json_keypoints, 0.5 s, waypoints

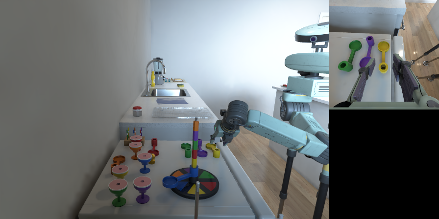R 670 185 933, 2 -71 -71, -100 -3 0, 45. Base. Camera 920 1034 1292, -1 -97 -25, -100 1 0
{"arm": {"points": [666.8, 270.2, 1018.0, 702.4, 186.5, 933.2, 636.9, 184.3, 933.2]}, "base": [0.0, 0.0, 0.000]}

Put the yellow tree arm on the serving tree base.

{"arm": {"points": [669.0, 270.4, 966.9, 704.6, 186.7, 882.0, 639.2, 184.5, 882.1]}}
